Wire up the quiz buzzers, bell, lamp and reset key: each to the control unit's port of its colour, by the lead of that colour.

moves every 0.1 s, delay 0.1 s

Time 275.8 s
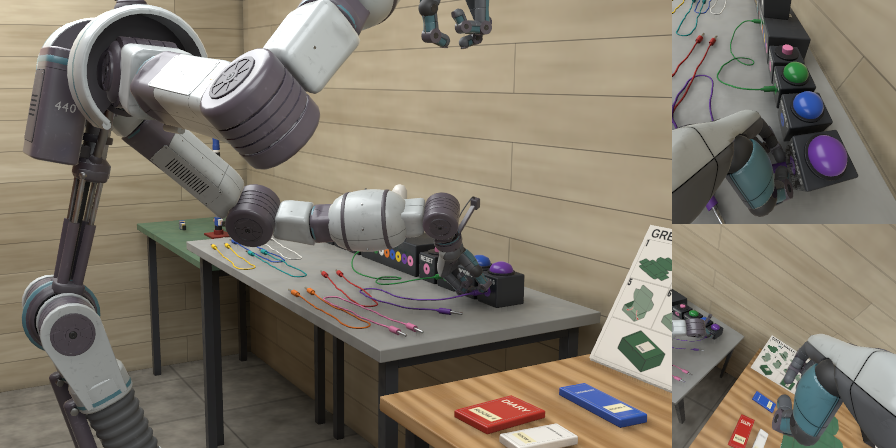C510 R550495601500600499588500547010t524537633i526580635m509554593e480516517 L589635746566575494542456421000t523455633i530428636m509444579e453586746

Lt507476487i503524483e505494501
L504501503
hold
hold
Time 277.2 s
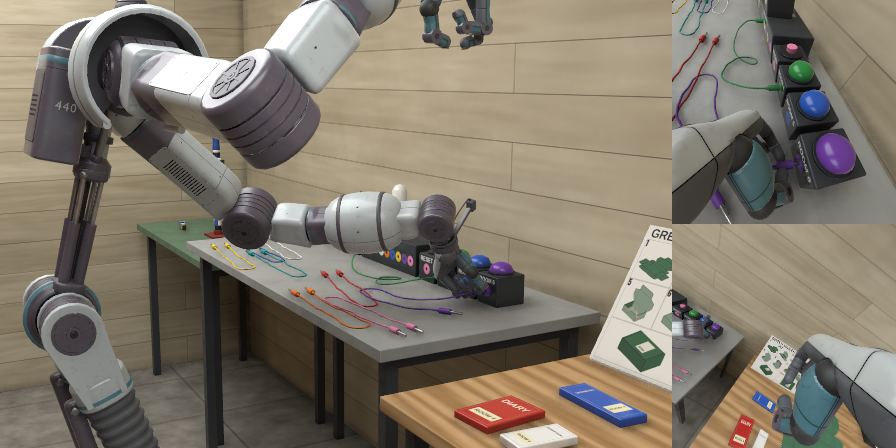C510 R551495601500600499588500547010t524537633i526580635m509554593e480516517 L585636744566575494542456421008t523462633i526422636m509445581e448590747

L493502495t501501500m500500507
L498501498t500498500m500501506
Lt500498500m500501505
Li500502500m500500503
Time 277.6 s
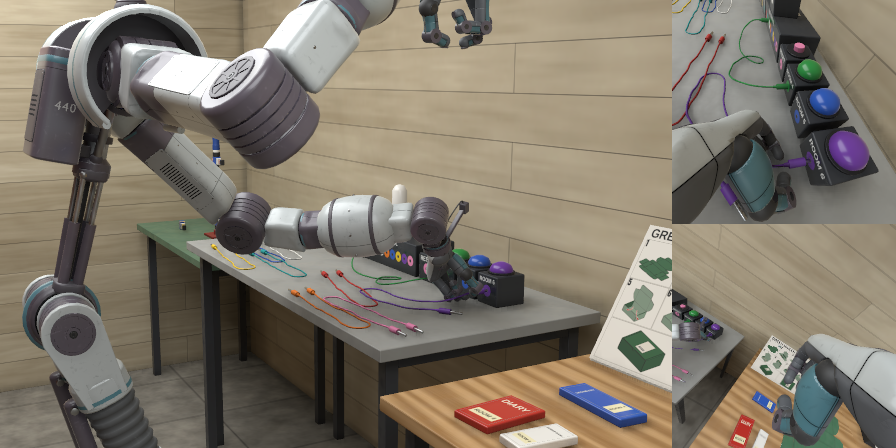C510 R551495601500600499588500547010t524537633i526580635m509554593e480515517 L582637743566575494542456421011t524464634i526420636m509446590e447592747

Lt500496500i501505500
Li501506500
Li501506500
Lt500497500i500505500
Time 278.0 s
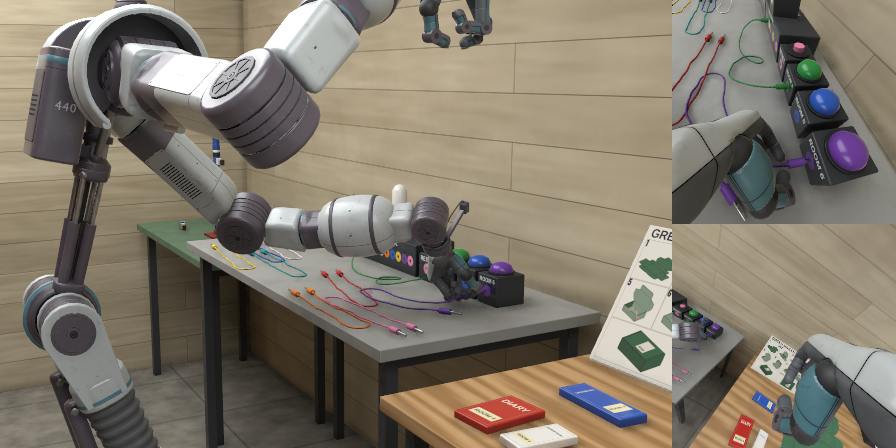C510 R551495601500600499588500547010t524537633i526580635m509554593e480515517 L582637743566575494542456421005t524461634i527425636m509446592e447592747

L500500500t500497500i500505500
Lt500496500i500506500
Lt500496500i501506500
Lt500495499i501506499
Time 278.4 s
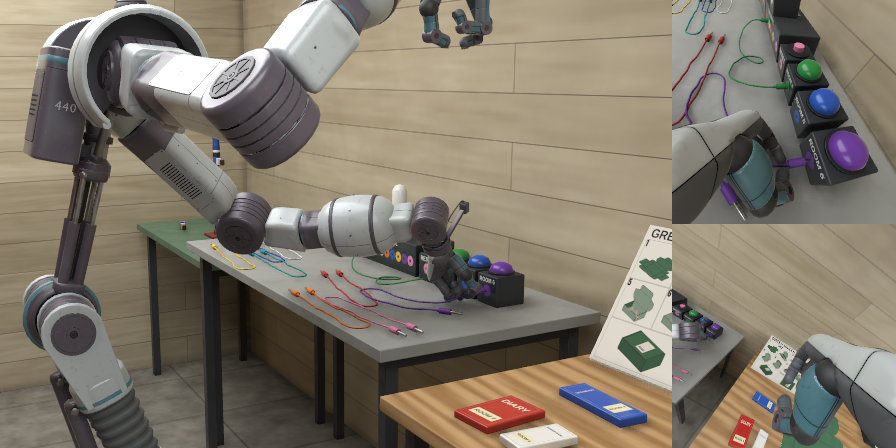C510 R551495601500600499588500547010t524537633i526580635m509554593e480515517 L582637743566575494542456421000t524457634i527431636m509446592e447592747

Lt500495499i500500499
Lt501496498i501505497
Lt502486492i503515491m500500497
Lt503479487i505523485m500501496
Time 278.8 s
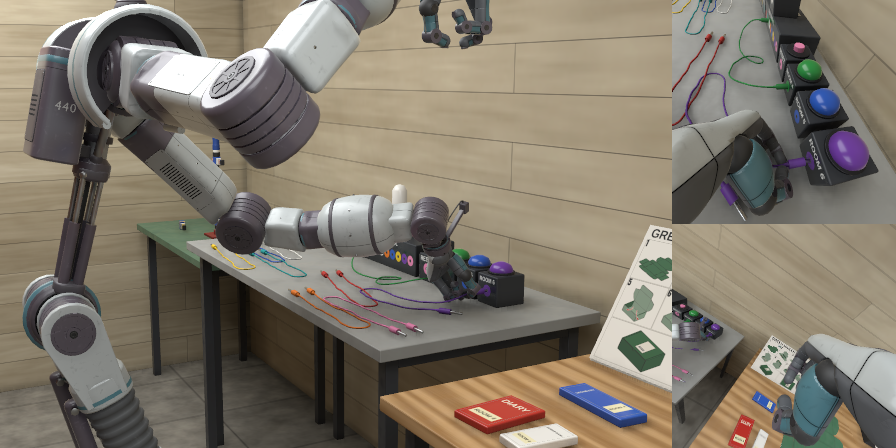C510 R551495601500600499588500547010t524537633i526580635m509554593e480515517 L582637743566575494542456421000t524454633i528433636m509445592e446592747

Lt504476485i506524483m500500496
Lt504479488i505521485m500500496
L504499502t506478488i505522484m500500496
L508500504m500500496
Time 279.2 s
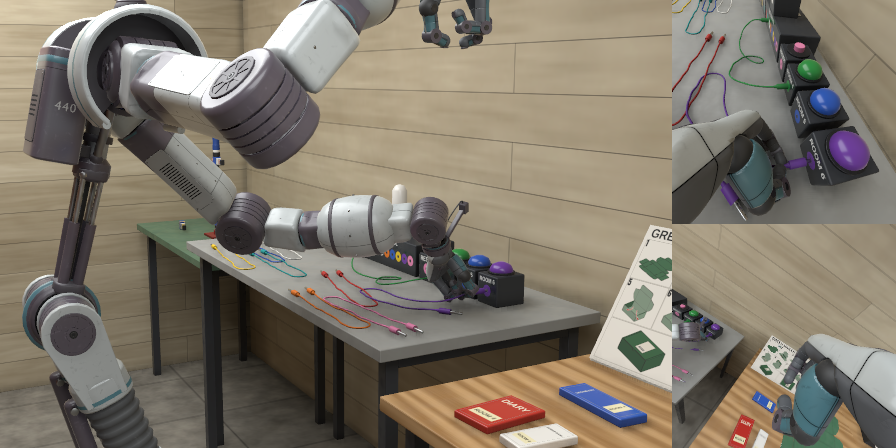C510 R550495601500600499588500547010t524537633i526580635m509554593e480515517 L582637743566575494542456421000t522451631i528436635m509446587e446592747

L511499506m500500496
L513499508m500500496e511491502
L516500509m500500496
L517499510m500499497
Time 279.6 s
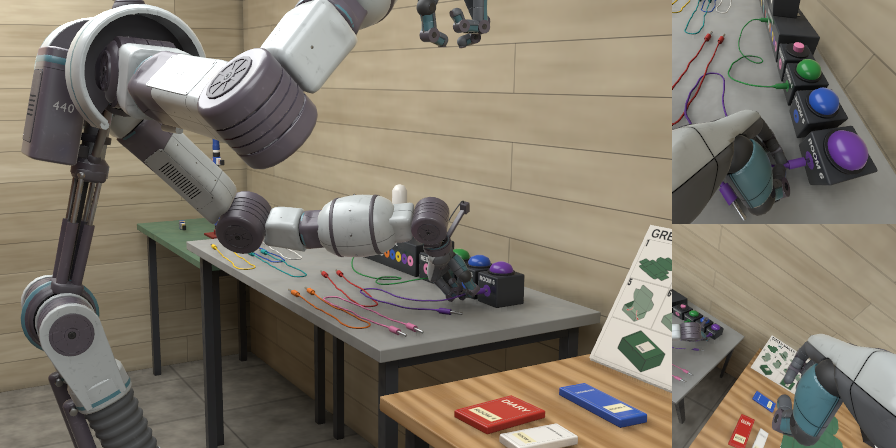C510 R549495600500600499588500547010t524537633i526580635m509554593e480516517 L583637743567574494542456420000t521451631i528436635m509446581e448590748

L512499506
L509498505m500499499
hold
hold
